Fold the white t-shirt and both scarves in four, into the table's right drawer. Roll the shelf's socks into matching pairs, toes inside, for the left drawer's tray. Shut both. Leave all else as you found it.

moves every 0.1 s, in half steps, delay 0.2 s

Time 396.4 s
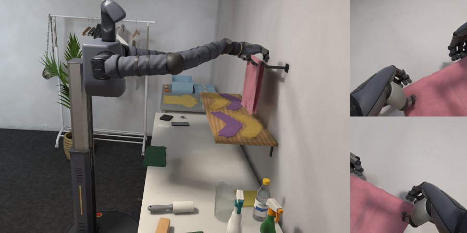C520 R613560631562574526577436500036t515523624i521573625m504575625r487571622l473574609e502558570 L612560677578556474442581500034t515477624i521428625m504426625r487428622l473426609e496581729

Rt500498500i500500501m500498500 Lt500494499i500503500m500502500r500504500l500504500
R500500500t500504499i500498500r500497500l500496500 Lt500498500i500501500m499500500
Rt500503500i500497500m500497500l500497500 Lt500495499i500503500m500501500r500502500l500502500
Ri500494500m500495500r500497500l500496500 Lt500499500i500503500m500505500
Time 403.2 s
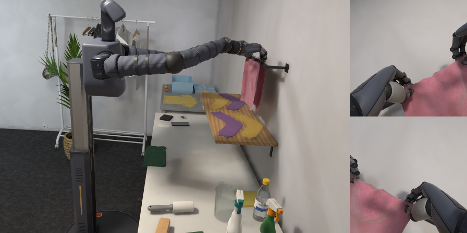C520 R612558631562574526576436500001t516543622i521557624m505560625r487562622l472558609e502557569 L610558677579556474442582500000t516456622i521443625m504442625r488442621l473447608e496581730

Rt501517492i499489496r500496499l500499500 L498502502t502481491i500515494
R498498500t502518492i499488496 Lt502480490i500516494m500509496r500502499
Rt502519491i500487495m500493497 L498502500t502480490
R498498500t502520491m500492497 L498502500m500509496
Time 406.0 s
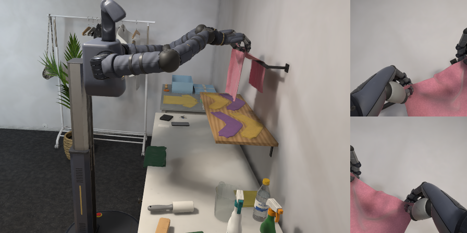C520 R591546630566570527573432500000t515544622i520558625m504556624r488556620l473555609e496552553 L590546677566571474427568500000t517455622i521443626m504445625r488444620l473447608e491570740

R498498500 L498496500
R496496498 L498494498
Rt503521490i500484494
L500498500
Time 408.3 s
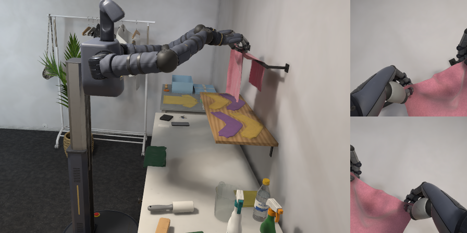C520 R585547630565571527574433500000t516544623i521557626m504556625r488556620l473553609e485552552 L586547677565571474426567500000t517455622i521443626m504445625r488444620l473447608e480569740

B438500501
B438500501
B442500500
B450500500
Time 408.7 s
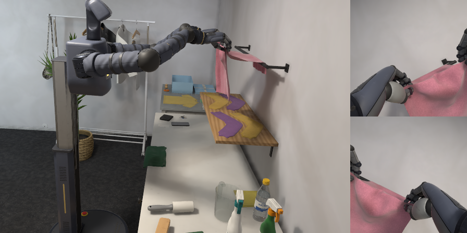C520 R558546630565571527573432500000t516544623i521557626m504556625r488556620l473553609e458551550 L558546677566571474426568499000t517455622i521443626m504445625r488444620l473447608e453569742

B460500500
R548526501 B473500500
B487500500
B497500493
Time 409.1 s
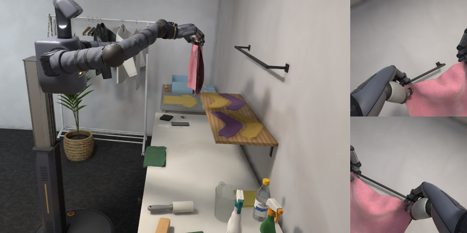C520 R530543630567569527572431500000t516544623i521557626m504555625r488556620l473553609e441552552 L531542677567570474428569499000t517455622i521443626m504445625r488444620l473447608e436569740

B501500477
R484490496 L484490496 B501500460
R479488488 B500500454
B499500462
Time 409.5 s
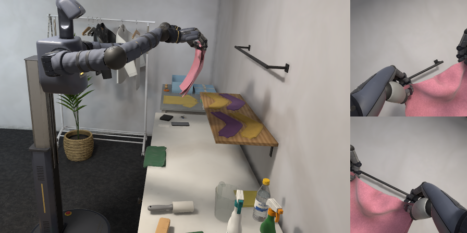C520 R536547624566571524574432498000t516544623i521557626m504555625r488556620l473553609e436552547 L538547671564571471426568502000t517455622i521443626m504445625r488444620l473447608e442569734

B500500480
R507504509
R510504523 L508504521
R504500520
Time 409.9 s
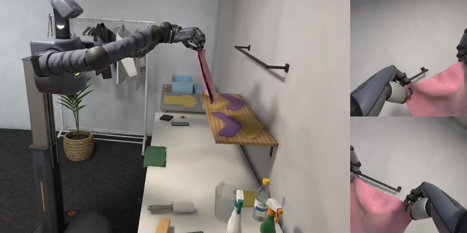C520 R530545602569570519572432490000t516544623i521557626m504555625r488556620l473553609e428552541 L537545649562571466427568510000t517455622i521443626m504445625r488444620l473447608e448569727

L495498508
hold
hold
hold
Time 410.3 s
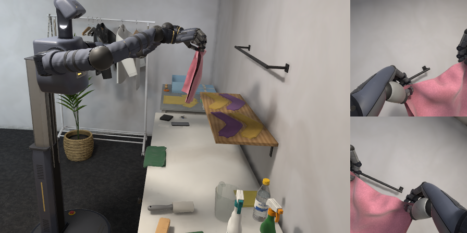C520 R532546608568571518573432491000t516544623i521557626m504555625r488556620l473553609e429552541 L538546655562571465427568508000t517455622i521443626m504445625r488444620l473447608e448569728

hold
hold
hold
hold
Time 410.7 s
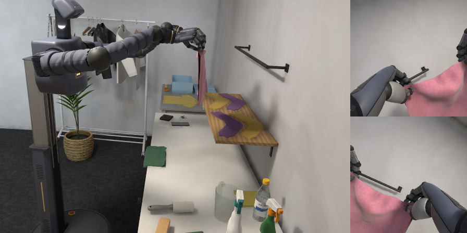C520 R532546605569570519573432491000t516544623i521557626m504555625r488556620l473553609e429552541 L538546652562571466427568509000t517455622i521443626m504445625r488444620l473447608e448569727

R497500494 L496500496
R499510494e500510500 L499508494e500510500
R500522498e500522500 L500522498e500522500
R502534502e500534500 L502536502e500534500
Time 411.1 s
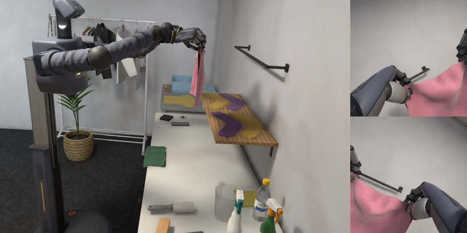C520 R531546606569570518572432491000t516544623i521557626m504555625r488556620l473553609e429553541 L538546653562571465427568509000t517455622i521443626m504445625r488444620l473447608e448570727

R502544504e500542500 L502544504e500542502
R500554502e500550498 L500552502e500550502
R498550500e500550498 L498550500e500550502
R498542498e500544500 L498544498e500544500
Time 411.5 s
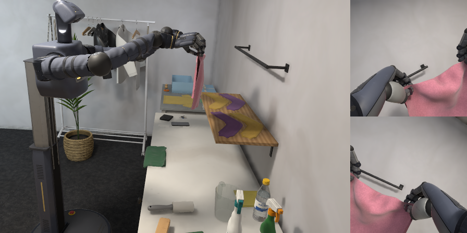C520 R532554606569570518573432491000t516544623i521557626m504555625r488556620l473553609e429562541 L538554653562571466427568509000t517455622i521443626m504445625r488444620l473447608e448579728

R498542498e500544500 L498544498e500544500
R500544502e500544500 L500544500e500544500
R500540502e500540500 L500540502e500540500
R500538502e500538500 L500538502e500540500
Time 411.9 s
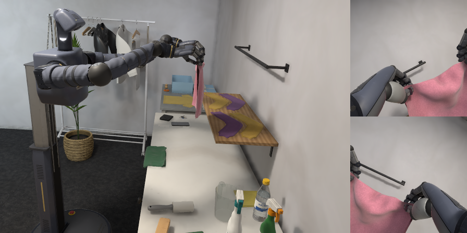C520 R531565605569570518573432491000t516544623i521557626m504555625r488556620l473553609e429572541 L538565653562571466427568509000t517455622i521443626m504445625r488444620l473447608e448589728

R500536500e500538500 L498536500e500538500
R498538500e500538500 L498538498e500538500
R498538500e500538500 L498538498e500538500
R500538500e500538500 L500538500e500538500
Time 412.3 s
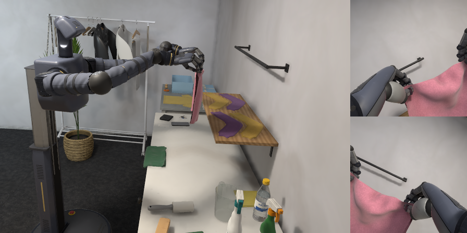C520 R532573606569570518573432491000t516544623i521557626m504555625r488556620l473553609e429580541 L538573653562571465427568509000t517455622i521443626m504445625r488444620l473447608e448597728

R500534500e500536500 L500534502e500536500
R500534500e500536500 L500534502e500536500
R500534500e500536500 L500534500e500536500
R498534500e500536500 L498534498e500534500
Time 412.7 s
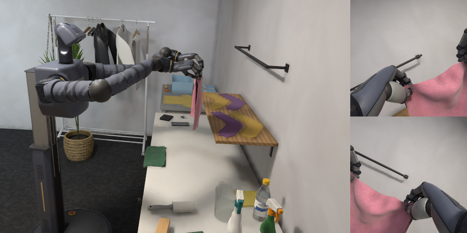C520 R532581606569570518573432491000t516544623i521557626m504555625r488556620l473553609e429588541 L538581653562571466427568509000t517455622i521443626m504445625r488444620l473447608e448605728

R498528500e500532502 L498528500e500532498
R500518500e500522502 L500516500e502524498
L500504500
hold
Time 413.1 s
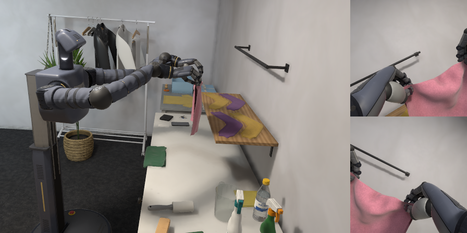C520 R532588606569570518573432491000t516544623i521557626m504555625r488556620l473553609e429595541 L538588653562571466427568509000t517455622i521443626m504445625r488444620l473447608e448612727

hold
hold
hold
hold
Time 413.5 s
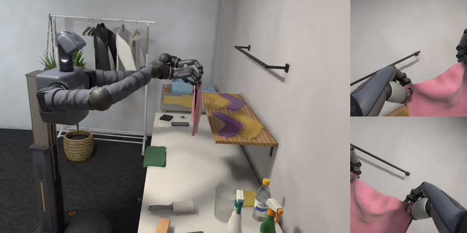C520 R532588606569570519572432491000t516544623i521557626m504555625r488556620l473553609e429594541 L538588653562571465427568509000t517455622i521443626m504445625r488444620l473447608e448612727

hold
hold
hold
hold
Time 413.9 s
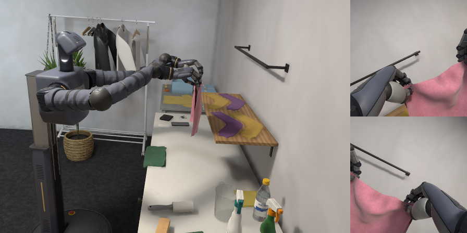C520 R532588606569570518573432491000t516544623i521557626m504555625r488556620l473553609e429595541 L538588653562571466427568509000t517455622i521443626m504445625r488444620l473447608e448612727

hold
hold
hold
hold
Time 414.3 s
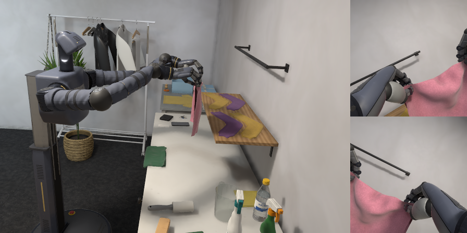C520 R532588606569570518573432491000t516544623i521557626m504555625r488556620l473553609e429595541 L538588653562571466427568509000t517455622i521443626m504445625r488444620l473447608e448612727

R505530488500498500500 L499530492500498500500
R512560479500494502500 L498560482500494502500
R517574473500492502500 L501576474502492502500
R517572471500494502500 L503572474502492502500
R514570475500494502500e492532481 L500572476500492502500e503536486
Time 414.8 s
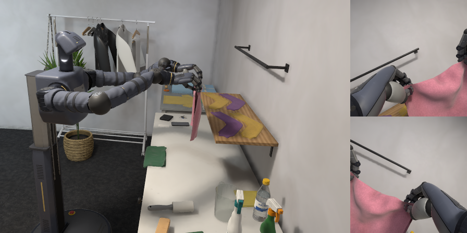C520 R534598602567571521573432493000t516544623i521557626m504555625r488556620l473553609e428601538 L538598650562571468426567506000t517455622i521443626m504445625r488444620l473447608e448618726

R512566477500494502500e492530483 L498570480500492502500e501534488
R510566479500492502500e491532485 L498568480500494500500e502534484
R510566477500492502500e491534485 L500566478500494500500
R510568477e493532487 L502568478502494502500
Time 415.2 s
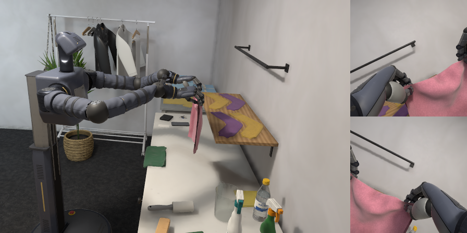C520 R536613597565572524575434497000t516544623i521557626m504555625r488556620l473553609e426608534 L538613645563572472425567502000t517455622i521443626m504445625r488444620l473447608e448625723

R510568477500496502500 L504566480502494502500
R510566477 L504566480500496502500
R508568477 L504570480
R508568479 L506570478
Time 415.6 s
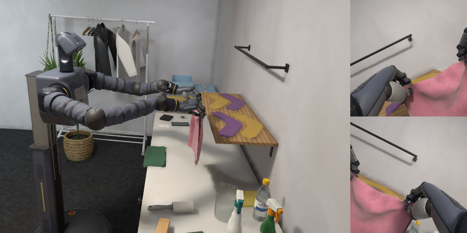C520 R539628592563573526576434500000t516544623i521557626m504555625r488556620l473553609e425615532 L538628641563573474425566500000t517455622i521443626m504445625r488444620l473447608e448633719

R508568477 L508570477e496530480
R508566479500500502500 L510568479500500502500
R506564478 L508562481
R504560484 L506558484
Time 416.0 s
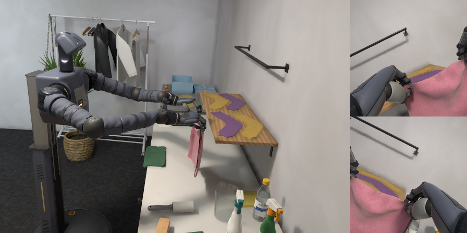C520 R541642587563573526576435500000t516544623i521557626m504555625r488556620l473553609e423624532 L540643636563573474424565500000t517455622i521443626m504445625r488444620l473447608e447640715

R503552488 L505552488
R503544494 L503544494
R500536496 L498536496
R494530497 L494530497e496508500
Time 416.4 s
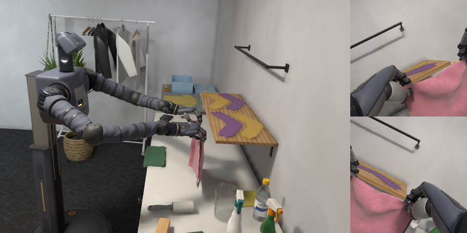C520 R541654584563574526576435500000t516544623i521557626m504555625r488556620l473553609e422632533 L541654633563574474424565500000t517455622i521443626m504445625r488444620l473447608e445646711

R490526499 L490528499500500502500e496508504
R486524499 L488522503
R484522500 L484522500
R482520500 L482520500
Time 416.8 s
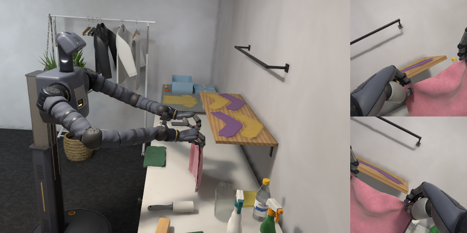C520 R540660584563574526576435500000t516544623i521557626m504555625r488556620l473553609e421637533 L539661633562574474423564500000t517455622i521443626m504445625r488444620l473447608e444649711

R480520500e489508491 L480520500
R478520500500500502500e487506489 L478520500
R476518502 L474520499500500502500
R470520501500500504500 L472520501
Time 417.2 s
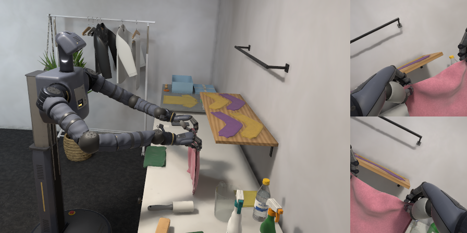C520 R536665584562574526576435500000t516544623i521557626m504555625r488556620l473553609e418640531 L535665633562574474423564500000t517455622i521443626m504445625r488444620l473447608e442652713

R468518499 L468518501500500502500
R464518499 L464518500
R460518500500498502500 L460516500500500502500
R458516502500498504500 L458516498500500504500e488510515
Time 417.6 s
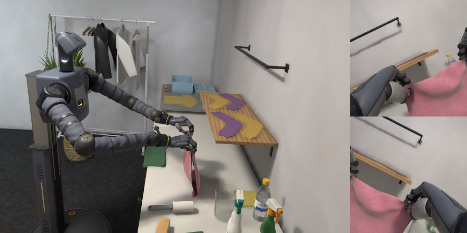C520 R529669584561575525577437500000t516544623i521557626m504555625r488556620l473553609e413643528 L529669633561575474422563500000t517455622i521443626m504445625r488444620l473447608e439656715

R458516500 L458518500e488508515
R458518500500500502500 L458518500502500502500
R458518500 L458516500502500502500
R458516500500500502500 L458516500500500504500
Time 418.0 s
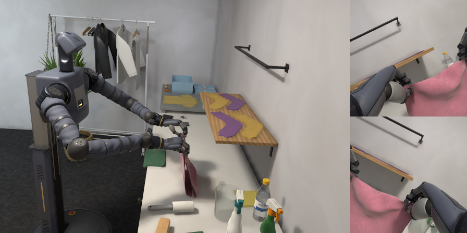C520 R519673584560576526579438500000t516544623i521557626m504555625r488556620l473553609e407646524 L519673633560576475421562500000t517455622i521443626m504445625r488444620l473447608e436658718

R460516500500500504500 L460516500500500504500
R462516500500500504500 L462518498500500504500
R462516500500500504500e479498484 L462516498500500504500
R462518498501500506500 L462518500499500506500
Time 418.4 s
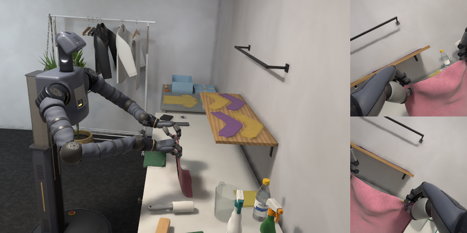C520 R511676584558577525580440500000t516544623i521557626m504555625r488556620l473553609e401648521 L511676633558577474420560500000t517455622i521443626m504444625r488444620l473447608e432662720

R464516499501500506500 L464516500e491506509
R464516500499500506500 L462516498502500504500
R462516500499500506500 L462516498501500506500
R462516500 L464516500499500506500
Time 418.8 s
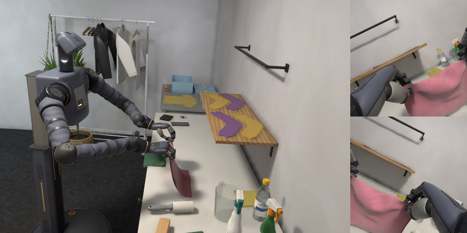C520 R503680584555580526582443500000t516544623i521557626m504555625r488556620l473553609e396648518 L502680633555579475418557500000t517455622i521443626m504444625r488444620l473447608e430664722

R462516500500500504500 L464516500499500506500
R462516500499498506500 L462516500
R464516499499500506500 L462516498500500504500
R464516500499500506500 L462516498499500506500e489506505
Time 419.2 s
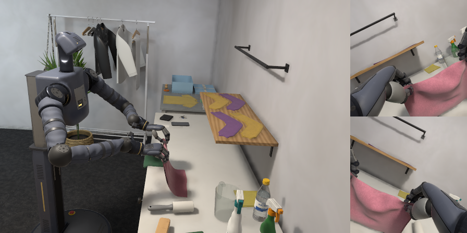C520 R494684584552582526584446500000t516544623i521557626m504555625r488556620l473553609e391648515 L494684633552581475416554500000t517455622i521443626m504444625r488444620l473447608e427667723

R462516500 L462516498499500506500e491504505
R462516498500500504500 L462516500501500506500
R462516500501500506500 L462516500
R462514500501500506500 L462514500500500504500
